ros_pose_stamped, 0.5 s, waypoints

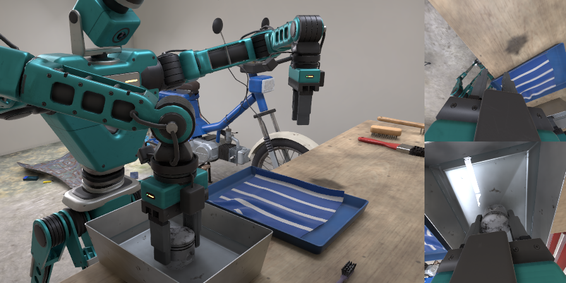R 513 -190 39, 0 0 -100, 0 -100 0, 54. L 462 279 150, 0 0 -100, 70 -71 0, 34. Camera 900 -547 386, -63 71 -31, 75 66 0
right_pose: {position: {x: 0.5128, y: -0.1904, z: 0.0390}, orientation: {x: 1.000, y: 0.001, z: 0.000, w: 0.001}}
right_gripper: {position: 0.0537}
left_pose: {position: {x: 0.4622, y: 0.2788, z: 0.1497}, orientation: {x: 0.926, y: 0.379, z: 0.000, w: 0.002}}
left_gripper: {position: 0.0343}

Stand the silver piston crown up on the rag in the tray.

right_pose: {position: {x: 0.5127, y: -0.1905, z: 0.0390}, orientation: {x: 1.000, y: 0.000, z: 0.000, w: 0.001}}
right_gripper: {position: 0.0437}
left_pose: {position: {x: 0.4639, y: 0.2898, z: 0.1520}, orientation: {x: 0.925, y: 0.379, z: 0.001, w: 0.000}}
